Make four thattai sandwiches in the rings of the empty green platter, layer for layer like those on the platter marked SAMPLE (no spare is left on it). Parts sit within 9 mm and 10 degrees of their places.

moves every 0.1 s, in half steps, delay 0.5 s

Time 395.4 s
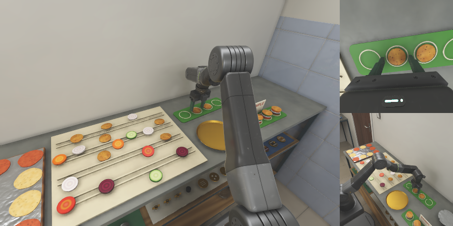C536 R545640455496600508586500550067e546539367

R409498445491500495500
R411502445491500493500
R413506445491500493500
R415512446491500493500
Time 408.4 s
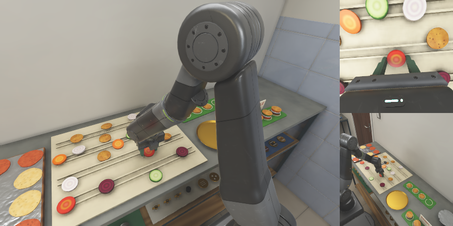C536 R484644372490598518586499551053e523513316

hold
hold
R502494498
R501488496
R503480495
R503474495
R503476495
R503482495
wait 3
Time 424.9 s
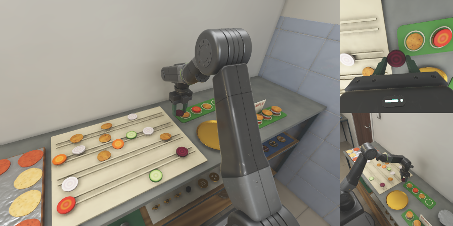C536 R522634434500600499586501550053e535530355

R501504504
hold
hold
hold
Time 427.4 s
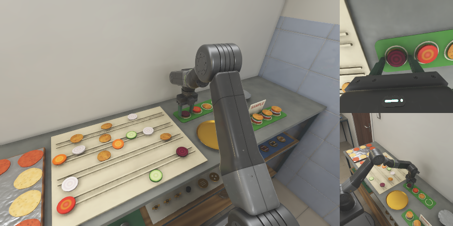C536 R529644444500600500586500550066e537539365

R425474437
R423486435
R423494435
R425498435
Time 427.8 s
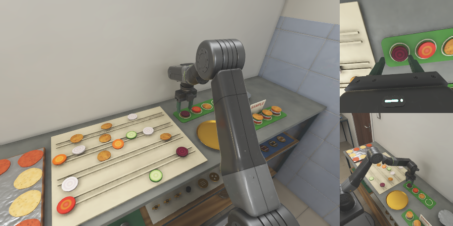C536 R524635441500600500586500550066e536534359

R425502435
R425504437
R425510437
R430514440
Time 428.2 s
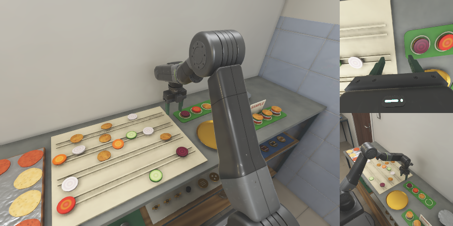C536 R507632427500600500586500550066e529528349

R442518450
R458518462
R474514478
R488508488
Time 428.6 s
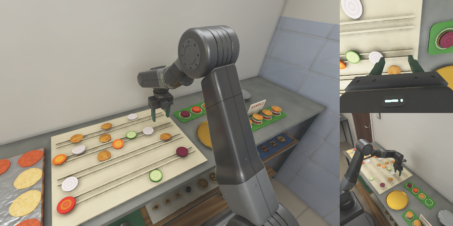C536 R491633413500600500586500550066e522525341

R497504494
hold
hold
hold
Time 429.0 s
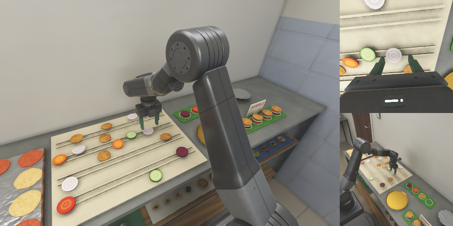C536 R481637405500600500586500550066e518525338

hold
hold
hold
R502498500
hold
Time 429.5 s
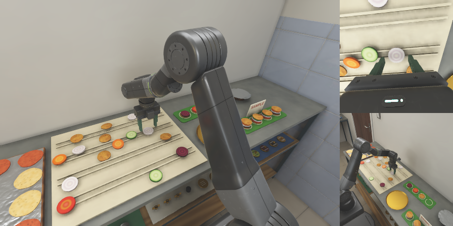C536 R480638404500600500586500550066e517526338

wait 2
R502516498500500500497
R504532497
R502528500
R502516500502500500497
R502506500
R502502498500500500497
hold
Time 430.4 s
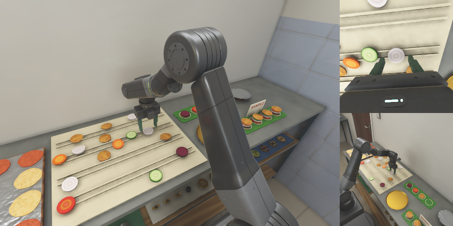C536 R480639404500600500586500550066e516526338

R500500500500500500497
hold
R502498498500500500497
hold
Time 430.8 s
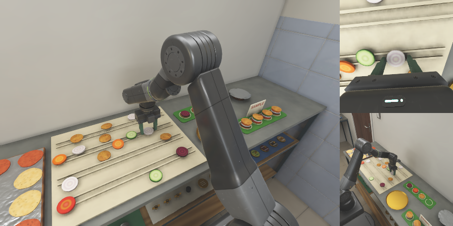C536 R480644404500600500586500550060e515528340

hold
R502492500500500502497
R502484500
R507468503500500500500
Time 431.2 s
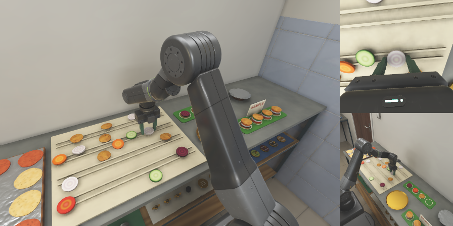C536 R480644404500600500586500550053e515528340

R514458510
R534458525
R555464540
R573472553
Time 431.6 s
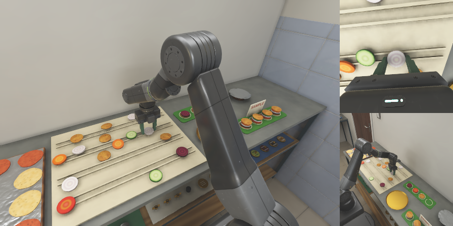C536 R480643404500600500586500550051e516527339

R580482560
R582492562
R582496562
R584498562
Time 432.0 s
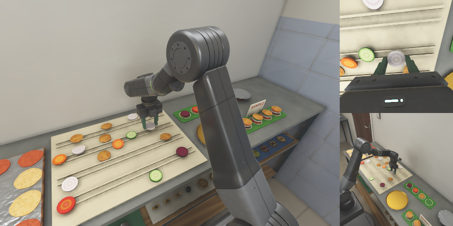C536 R485635408500600500586500550051e521525340

R585498564
R583500564
R582500562
R582502562
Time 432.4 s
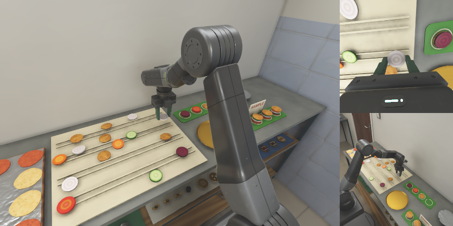C536 R502632422500600500586500550051e528526347

R582506562
R578514559
R573518553
R559520543
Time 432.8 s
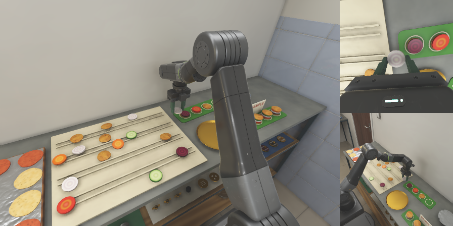C536 R521632436500600500586501550051e536531356

R541522532
R523518519
R513510508
hold
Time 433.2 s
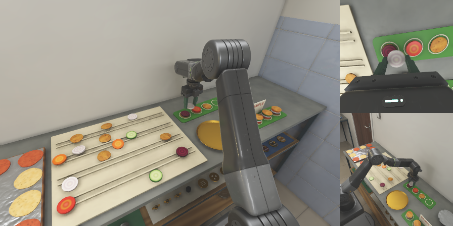C536 R538634450500600500586501550051e543539366

R500500498
hold
hold
hold
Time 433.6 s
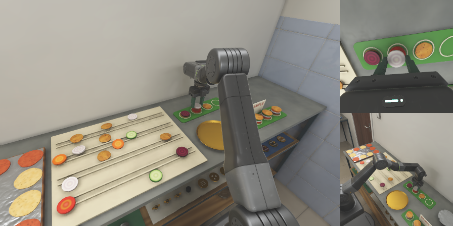C536 R546639456500600500586500550051e546544371

hold
R497496496
hold
R497498496
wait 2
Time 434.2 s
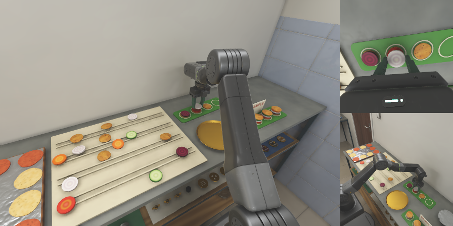C536 R547639457500600500586500550051e546544371

hold
R502508498
R501518496
R499520496
R500510498500500500514
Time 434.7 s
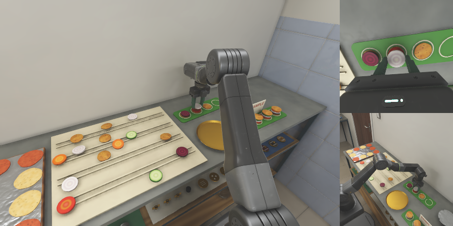C536 R546639456500600500586500550051e546544371

R500502498
hold
hold
R500498498
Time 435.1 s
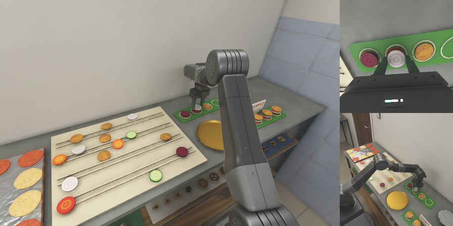C536 R547642456500600500586500550051e546545372

hold
hold
hold
R500490498
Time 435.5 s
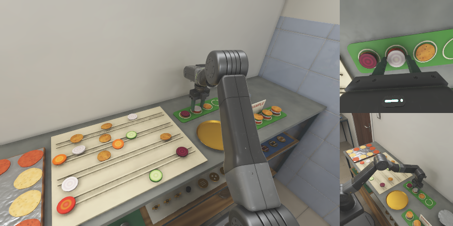C536 R547643456500600500586500550064e546545372

R497478496
R486464490
R471456480500500498500
R446460466498500498500
R426468453498500498500
R414480444496500499500
R408486443496500499500
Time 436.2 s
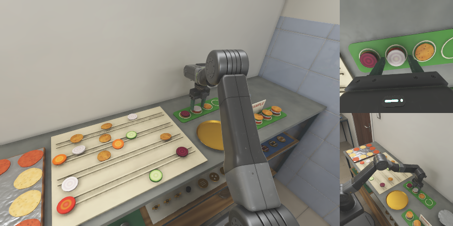C536 R546640456500600500586500550065e545543370

R406494444496500499500
R406498442496500499500
R408498441498500498500
R408496441498500498500
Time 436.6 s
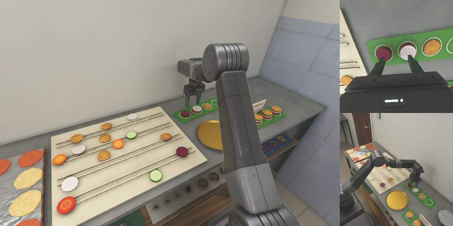C536 R533633448501600499586500550065e539537363

R408498441496500499500
R408500443496500499500
R408498443496500499500
R408498441496500499500
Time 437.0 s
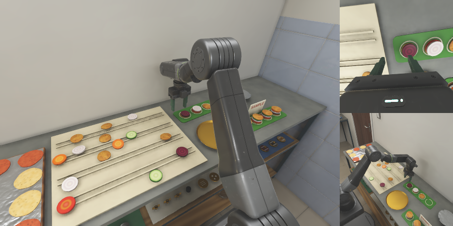C536 R513632436502600496586500550065e529533356

R408498441
R408498443498500498500
R408498443496500499500
R408500443496500499500
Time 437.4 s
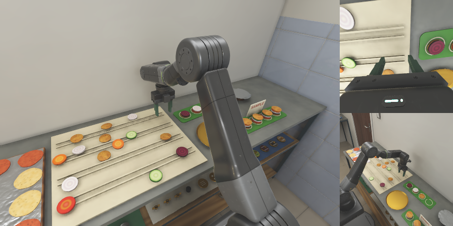C536 R495632425504600494586500550065e522532351

R408500443496500499500
R408498443496500499500
R410498443
R410498443496500499500
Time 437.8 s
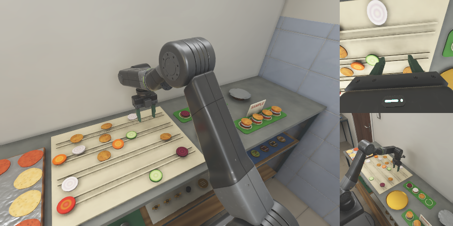C536 R472631411506599491586499550065e510533343

R408498443
R408502443496500499500
R410504443
R411506445496500501500
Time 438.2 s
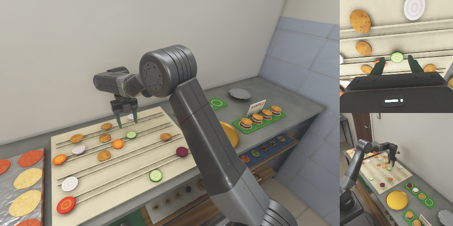C536 R452632399508599488586499550065e499538338

R415510446496500499500
R424516451
R439520461498500500500
R457518472498500500500
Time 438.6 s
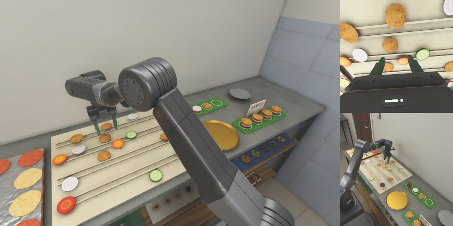C536 R431632386509599486586499550065e488545333

R473514482
R486510490
hold
hold
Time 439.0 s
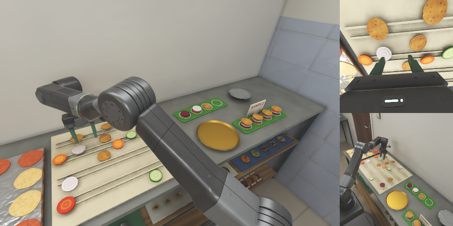C536 R413635375511598484586499550065e478556329

R502498500
hold
hold
hold
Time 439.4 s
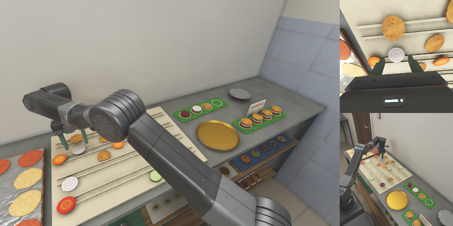C536 R407638372511598483586499550065e475560328

R504498501
R506498501
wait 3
R506514497500500502497
R509528495502500502500
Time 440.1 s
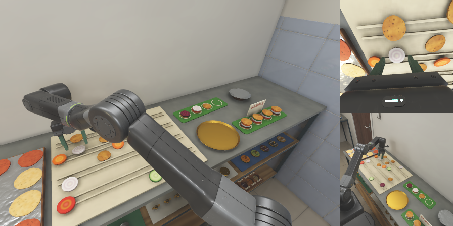C536 R407638372511598483586499550065e475560329

R509524495
R505512495
R502506498500500500497
hold
R504500499500500500497
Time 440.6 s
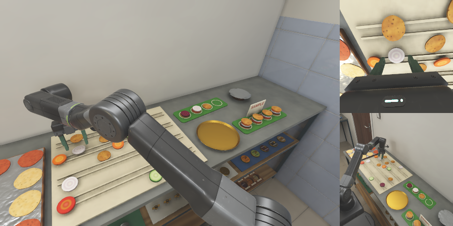C536 R408641372510598483586500550065e475559328

hold
R502498500500500500497
hold
R502498498500500502497
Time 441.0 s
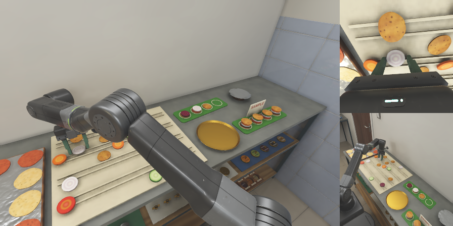C536 R409644371510598484586499550059e475560328

hold
R504498499500500500500
hold
R502498500500500500497
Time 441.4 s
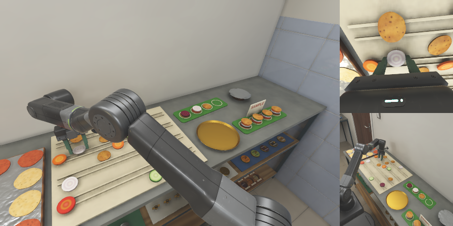C536 R409644371510598484586499550053e475560328

R502496500
R502490500
R502482502
R507470505
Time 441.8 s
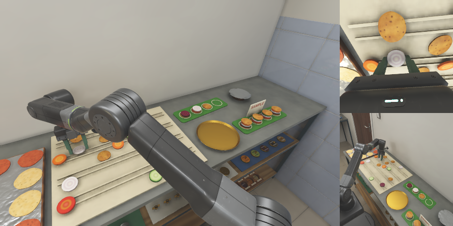C536 R409644371510598484586500550051e475559328

R516458510502500502500
R538454520
R560460533502500502500
R578472545502500502500
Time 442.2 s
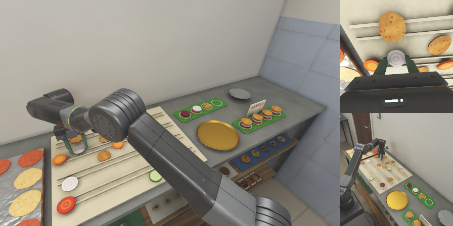C536 R409642371510598484586500550050e475559328

R587482549504500501500
R591488553504500501500
R591494553504500501500
R591498553503500504500
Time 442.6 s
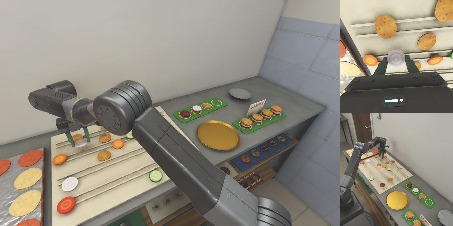C536 R414635375509598485586500550050e479554328

R589498553503500504500
R591496555504500501500
R591498553
R591498553504500501500
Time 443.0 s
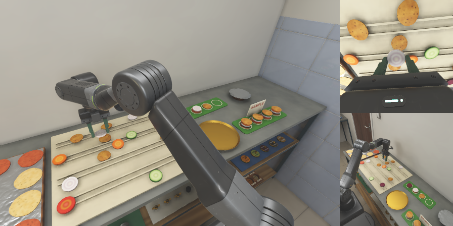C536 R432631386508599487586500550050e490543332

R589498553504500501500
R591496553504500501500
R591500553504500501500
R591498553504500501500
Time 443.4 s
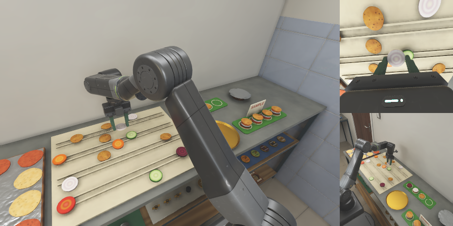C536 R454631399506599490586500550050e503535338

R589498553504500501500
R589498553504500501500
R589500551
R591500551502500502500
